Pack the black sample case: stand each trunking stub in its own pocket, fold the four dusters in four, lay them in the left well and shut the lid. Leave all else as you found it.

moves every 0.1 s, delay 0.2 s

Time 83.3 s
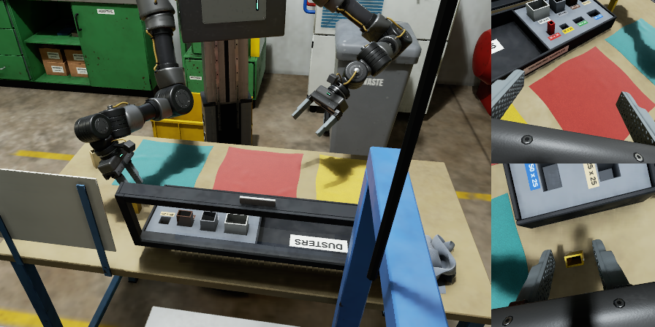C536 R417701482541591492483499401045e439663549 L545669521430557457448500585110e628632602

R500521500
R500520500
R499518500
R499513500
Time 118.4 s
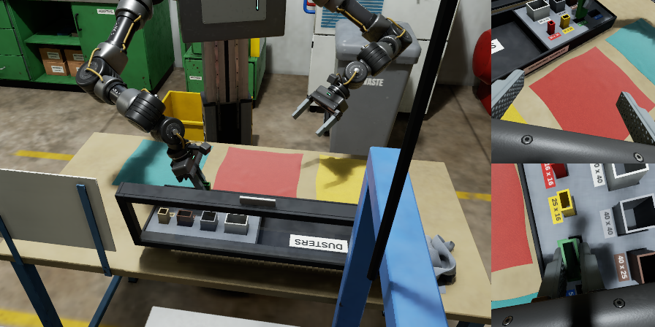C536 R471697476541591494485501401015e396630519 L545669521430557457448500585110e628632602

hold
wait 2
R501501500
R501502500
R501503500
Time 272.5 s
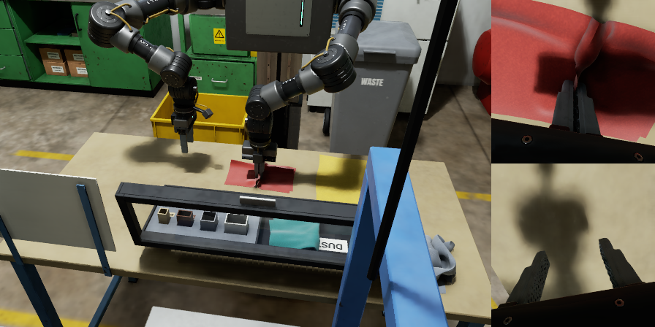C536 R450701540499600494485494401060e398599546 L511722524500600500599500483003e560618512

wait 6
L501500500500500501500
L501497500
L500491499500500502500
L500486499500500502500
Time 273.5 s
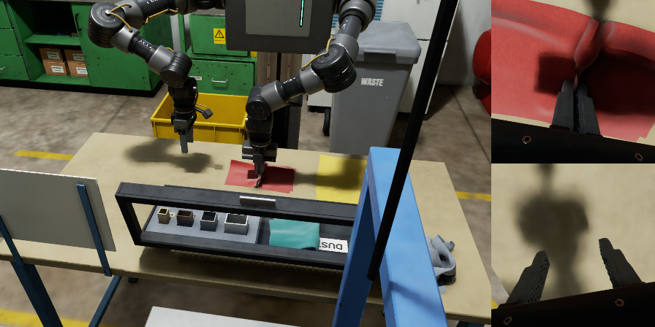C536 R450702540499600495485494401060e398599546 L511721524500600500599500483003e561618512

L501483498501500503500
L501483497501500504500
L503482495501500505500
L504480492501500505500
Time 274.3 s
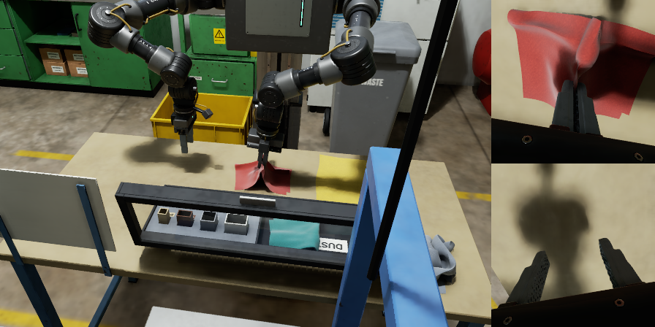C536 R450701540499600495485494401060e398599546 L513706520488599501598512483003e574609506

L507480490501499506500
L508480489501499506500
L508480488501500507500
L509481488501500507500
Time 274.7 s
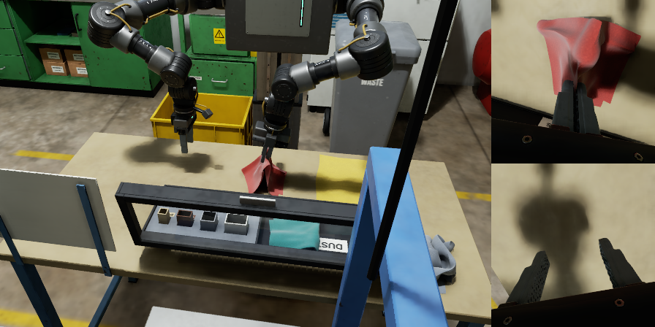C536 R450701540499600495485494401060e398599546 L516697515478598503596522484003e584604504

L509481488501499506500
L509481488502499506500e527487499
L509480488502500506500
L508481489501500506500
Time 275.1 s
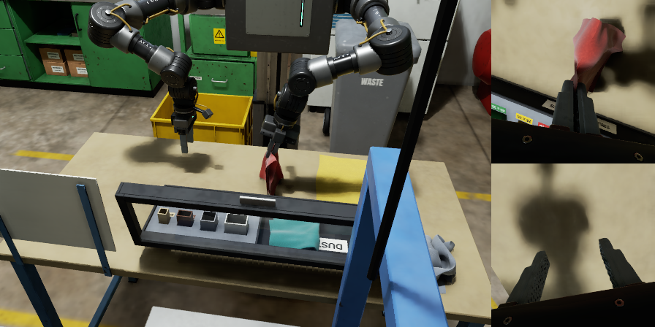C536 R450701540499600495485494401060e398599546 L519689510469595505594531485003e596599503

L507484491501500505500
L505489493501500504500
L503494496
L501498499500500501500
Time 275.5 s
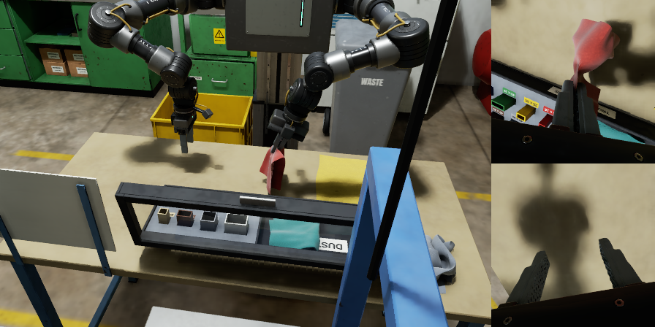C536 R450701540499600495485494401060e398599546 L522683507464593506592537486003e604596503

hold
hold
hold
hold
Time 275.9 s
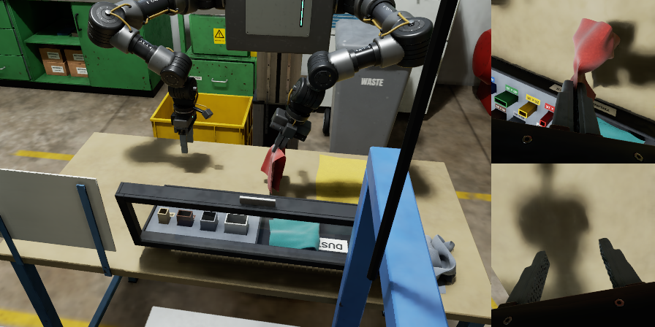C536 R450702540499600495485494401060e398599546 L522683507463593506592538486003e605596504

hold
hold
hold
hold
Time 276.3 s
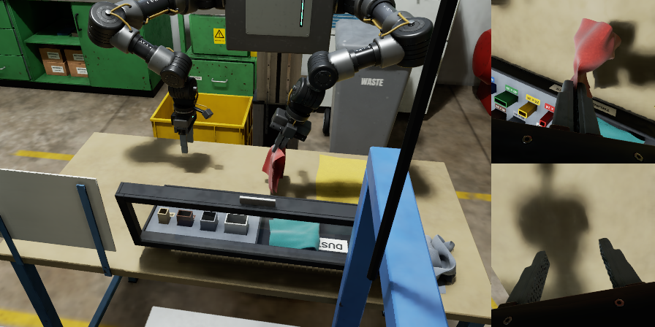C536 R450701540499600495485494401060e398599546 L522683507463593506592538486003e605596504

hold
hold
hold
hold
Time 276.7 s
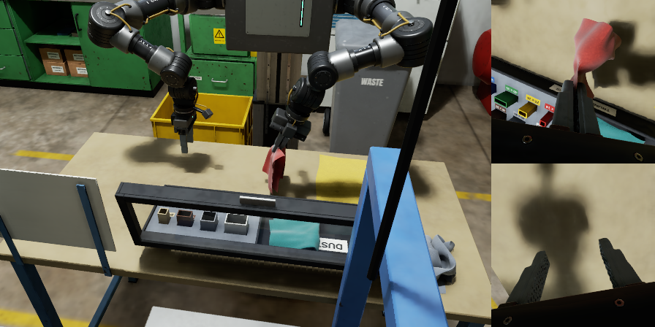C536 R450701540499600495485494401060e398599546 L522683507463593506592538486003e605596504

hold
hold
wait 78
L505497494500500501500
L511494488
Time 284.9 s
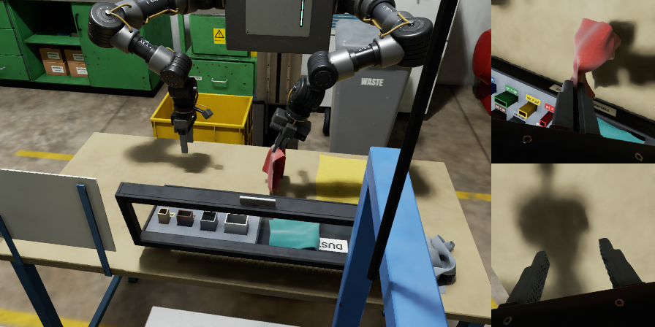C536 R450701540499600495485494401060e398599546 L522683507463593506592538486003e605596504

L518489480500499502500
L522487474500500503500
L524486471501500503500
L524486471501500502500
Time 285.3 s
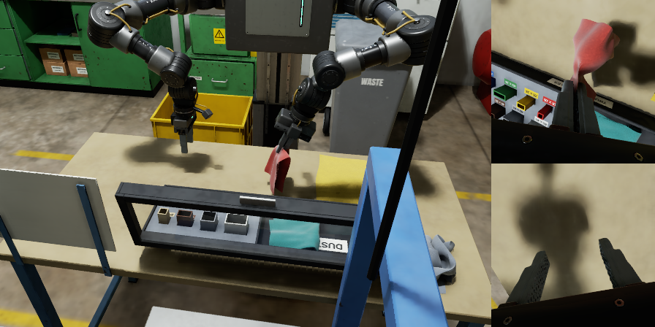C536 R449702540499600495485494401060e398599546 L527680501461592506591539486003e613594505

L522489470500500502500
L521493468
L520498466
L519500465
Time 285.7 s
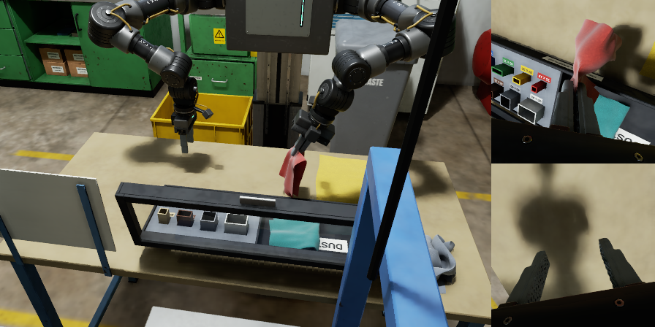C536 R450701540499600494485494401060e398599546 L538675487458591506589542486003e621591507

L520500464
L520500465e495495499
L519500465e491495498
L518500465
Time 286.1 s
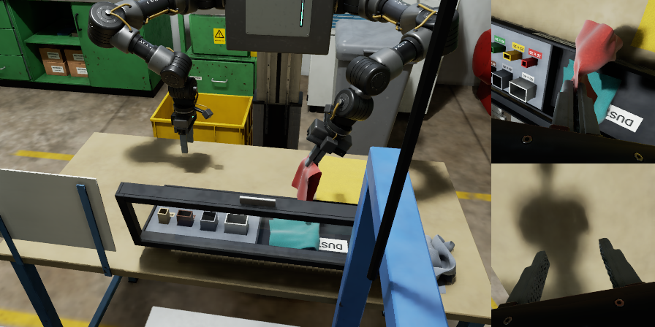C536 R450701540499600494485494401060e398599546 L545675474458590507589543486003e620590507

L516503468
L514506470
L510510474
L507512478
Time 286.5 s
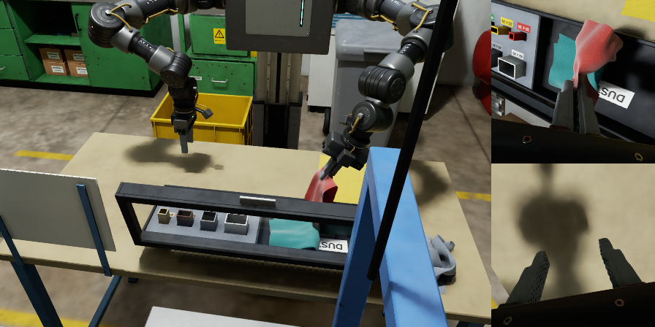C536 R450701540499600494485494401060e398599546 L553676460458590507589543486003e614590505

L503515487
L500516494
L498517498
L498517500
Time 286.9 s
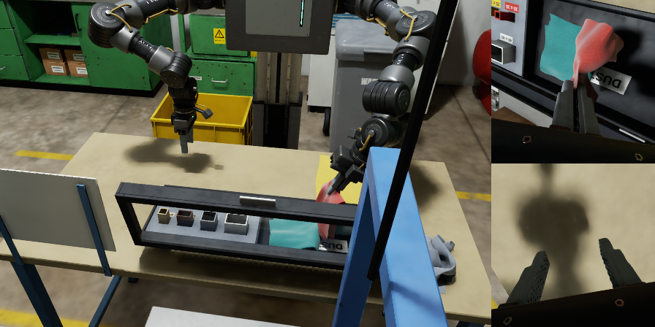C536 R450702540499600495485494401060e399599546 L555682452458591507589542486003e607595504

L498517501500500502500
L500515500500500503500
L505513499501499504500
L510509498501499504500
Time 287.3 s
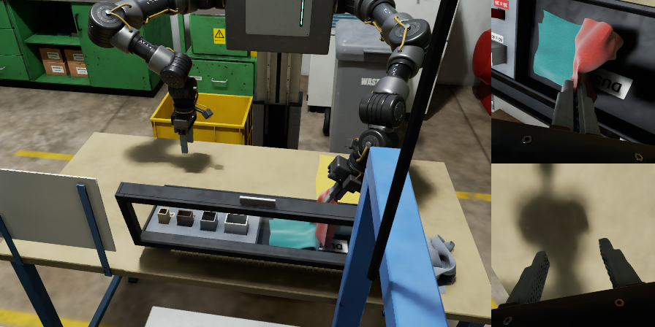C536 R450702540499600494485494401060e398599546 L555689452456590507589544486003e606600504

L514508498500500503500
L516507498500500503500
L516507498500500503500
L516507498
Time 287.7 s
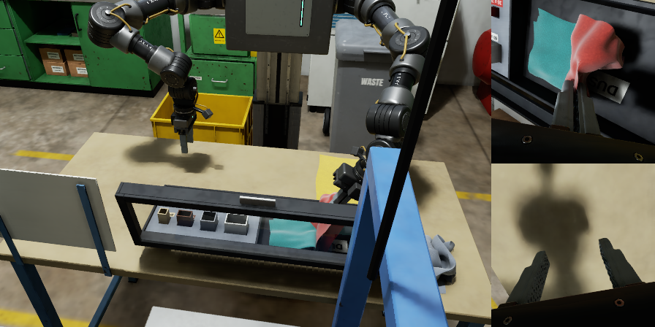C536 R450701540499600494485494401060e398599546 L560692451452587507587548487003e608604505

L516508498500500501500
L515509498501500501500
L515510497
L515510497500500501500
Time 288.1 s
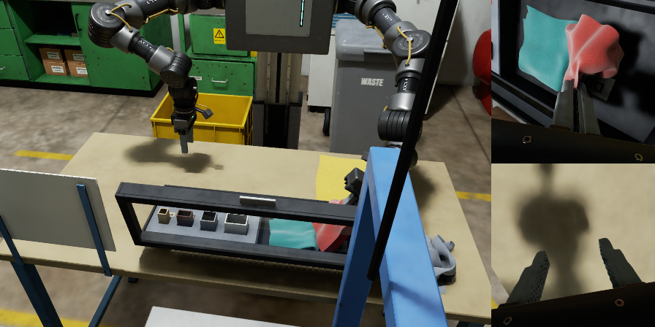C536 R450701540499600495485494401060e398599546 L566695451450586507586550487003e610607505

L515510498
L514510498500500501500
L513512498
L512513498500500501500
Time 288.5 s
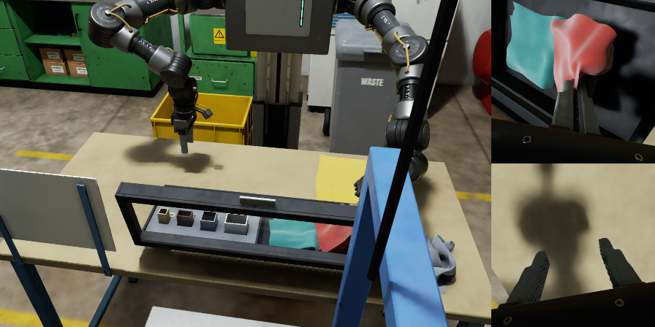C536 R450701540499600494485494401060e398599546 L572700449449586508585551487003e609611506

L511514498
L511514498
L510514499500500501500
L510515498
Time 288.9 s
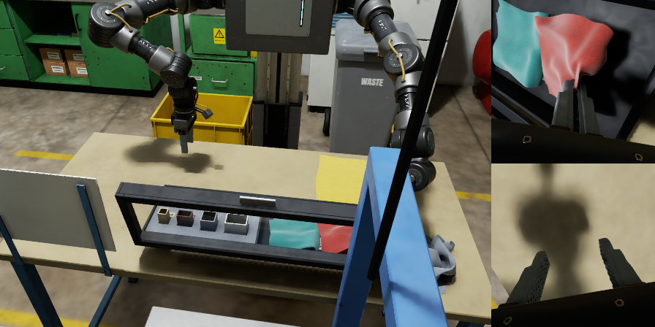C536 R450701540499600495485494401060e398599546 L577705449448585508584552487003e606618507

L507515499
L505514499
L503510499
L502508500
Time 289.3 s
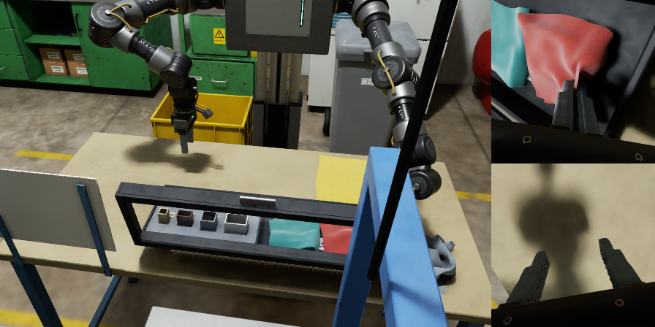C536 R450701540499600495485494401060e398599546 L580712448448585508584553487003e601627510

hold
hold
hold
hold
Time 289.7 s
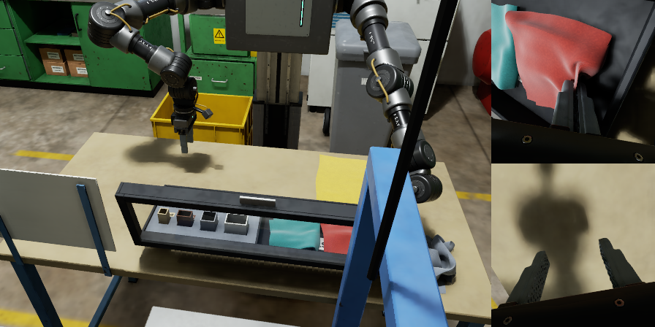C536 R450701540499600494485494401060e398599546 L581714448448585508584553487003e600631511

L500500500500500500510
L500500500500500500507e504497499
L500499500e506495497
L501499500e504496498
hold
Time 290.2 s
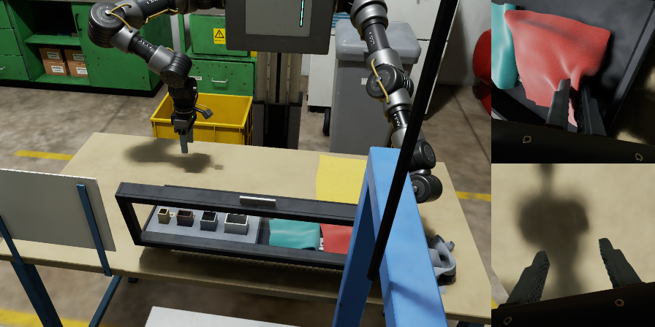C536 R450702540499600495485494401060e398599546 L581714448448585508584553487013e602630511

hold
L500499500500500500511
hold
L501498500500500500514
L502496500
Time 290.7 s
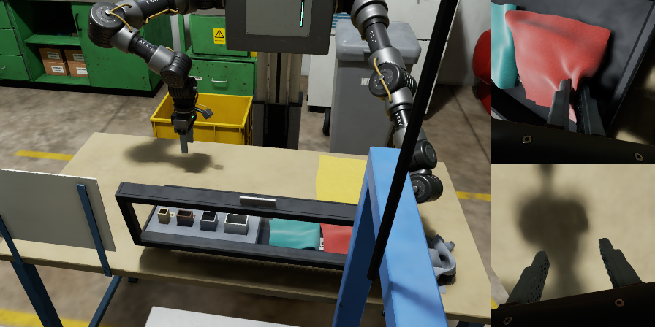C536 R450701540499600494485494401060e398599546 L581713448448585508584553487015e602629511

L504494500
L506491500
L509487499500500500503
L510485498
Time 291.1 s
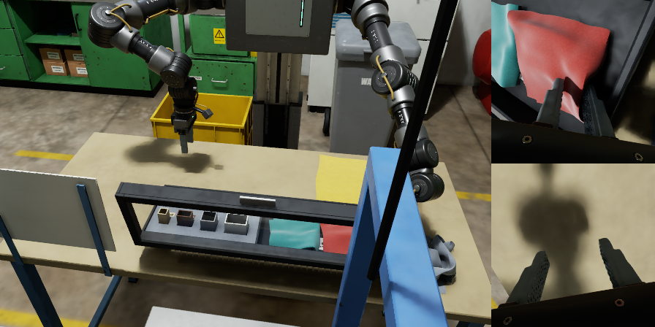C536 R450702540499600495485494401060e398599546 L582712448448585508584553487023e605626509

L510485499
L507483502500500496500
L503478505499500492503
L500474510498500489500
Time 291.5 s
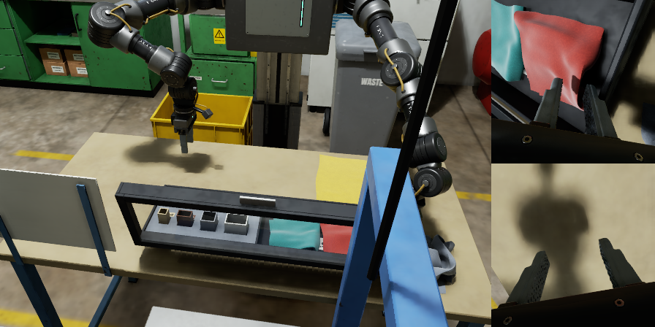C536 R450702540499600495485494401060e398599546 L586706447448585508584553487026e611617508

L498472513498500486500e519456498
L498471514498500484500e512462499
L497472513498501485500e507469500
L498477510498501488500
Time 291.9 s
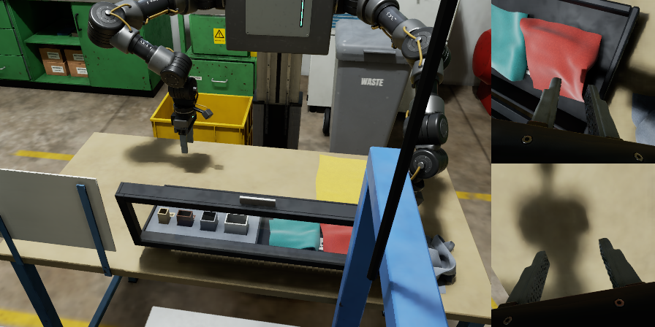C536 R450702540499600495485495401060e398599546 L586696451463593505592537487029e619598507

L498484508499500491500
L499491504500500495500
hold
hold
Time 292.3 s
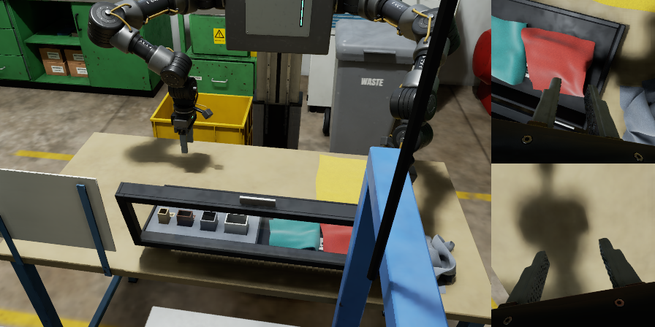C536 R450702540499600495485494401060e398599546 L585687455478598502597522485029e620590507

hold
hold
L499501505500497499505
L497502509500494498508
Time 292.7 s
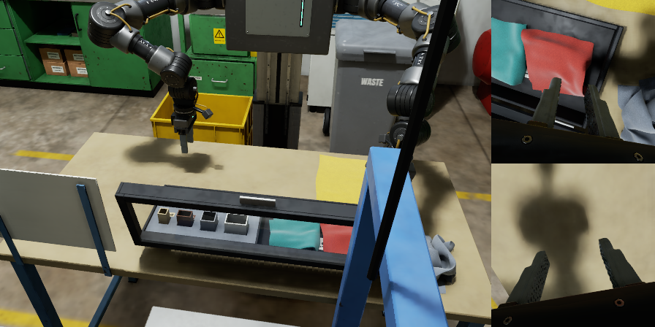C536 R450701540499600495485494401060e398599546 L585687455479598503597521485029e620590507

L496502516501490498500
L495503521501487498504
L495504525501485497500
L494504527501484497503
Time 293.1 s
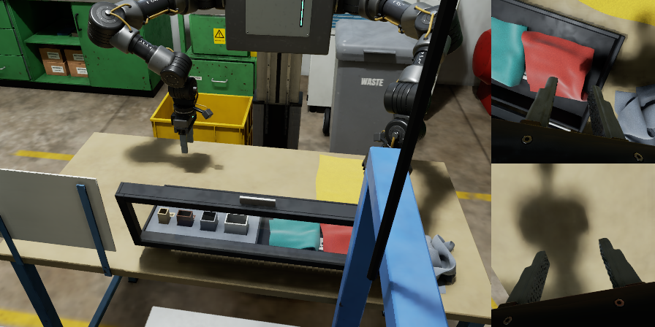C536 R450702540499600495485495401060e398599546 L584688461481598501598519498041e625590508

L493504527500483497500
L493504526500483497504
L493504527501483496500
L494504527501483496500
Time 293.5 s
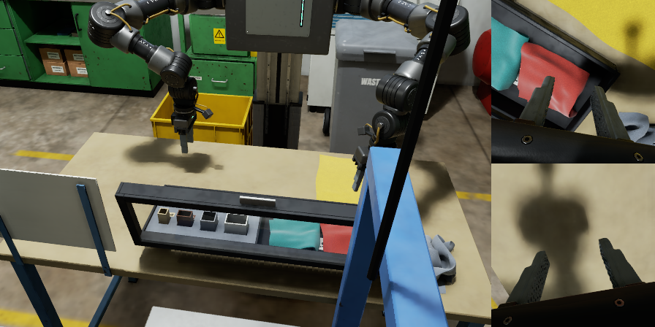C536 R450701540499600495485494401060e398599546 L581689472486599497597514522048e630592511

L494504527501483497500
L494505528501483497504
L494507527501483497500
L493509525502483498500
